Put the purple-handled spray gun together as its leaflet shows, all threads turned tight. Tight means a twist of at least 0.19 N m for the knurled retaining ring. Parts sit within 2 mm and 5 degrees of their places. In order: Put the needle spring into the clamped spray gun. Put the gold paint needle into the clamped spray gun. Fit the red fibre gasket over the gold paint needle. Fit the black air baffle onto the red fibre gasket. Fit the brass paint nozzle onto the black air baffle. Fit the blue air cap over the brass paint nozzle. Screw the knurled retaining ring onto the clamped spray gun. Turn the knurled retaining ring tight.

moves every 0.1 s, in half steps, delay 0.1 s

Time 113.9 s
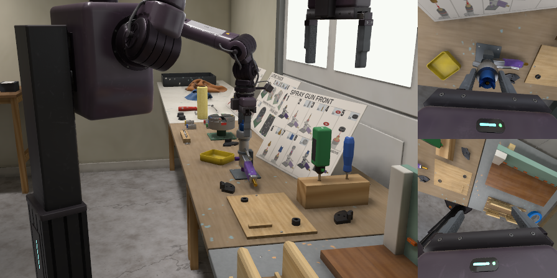C514 R556515459500600500556500417110e489436505 L526586605500600500510500400051e460492629

L497498501500594500500e506476485
L497498501500602500500
L497498501500604500500
L497498503500604500500e505472481
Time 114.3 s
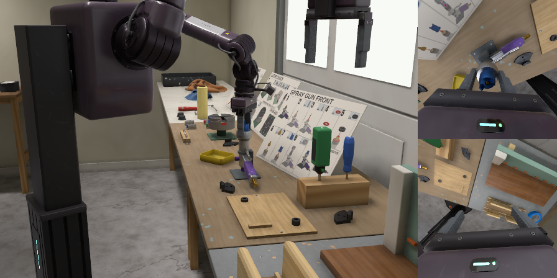C514 R556515459500600500556500417110e489436505 L526586605500600500447500415051e460488627

L497498503500604500500
L497498503500604500500
L497498503500602500500e502486488
L497498503500602500500e505498491
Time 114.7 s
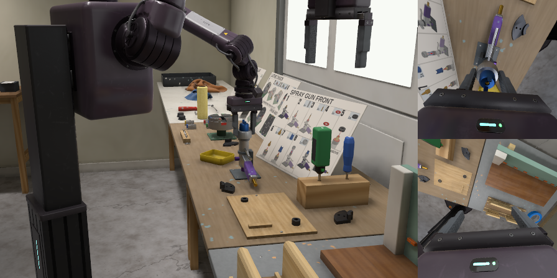C514 R557515459500600500556500417110e489436505 L526586605500600500401500487051e461481623

L497498503500604500500e503502497
L497498503500604500500e503504497
L497498503500604500500e503504497
L497498503500602500500e503506499
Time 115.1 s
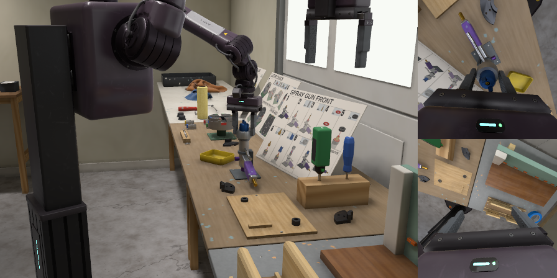C514 R556515459500600500556500417110e489436505 L526587605500600500416500554051e461481623

L497498501500602500500
L497498501500604500500e505500493
L497498501500604500500e504508500
L497498503500604500500e504508500
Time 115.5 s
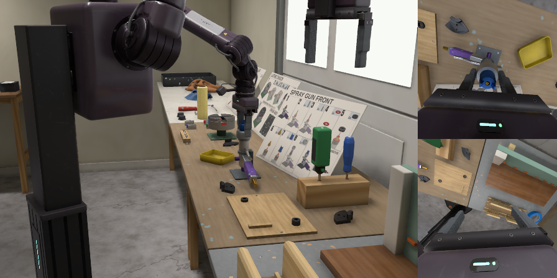C514 R557515459500600500556500417110e489436505 L526587605500600500488500599051e461481623

L497498503500604500500e503502497
L497498501500602500500e503502497
L497498501500602500500e503504499
L497498501500598500500
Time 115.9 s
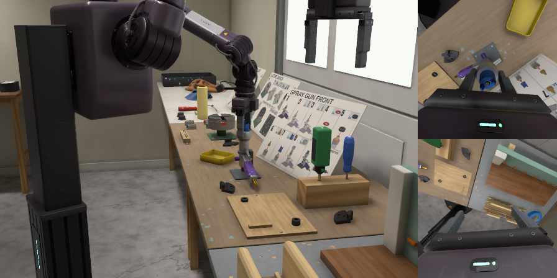C514 R557515459500600500556500417110e489435505 L526587605500600500562500579051e461481623

L497498501500588500500e504502495
L497498501500578500500
L497498501500570500500e503506499
L497498501500564500500
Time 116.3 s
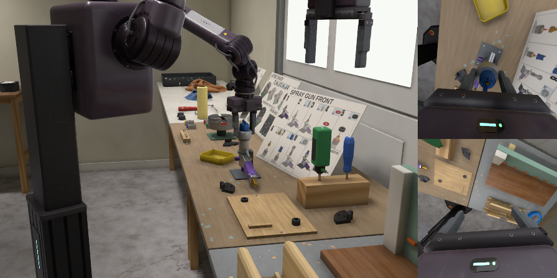C514 R557515459500600500556500417110e489436505 L526587605500600500595500530051e461481623

L497498501500558500500
L498498499500554500500
L497498501500548500500
L497498501500538500500
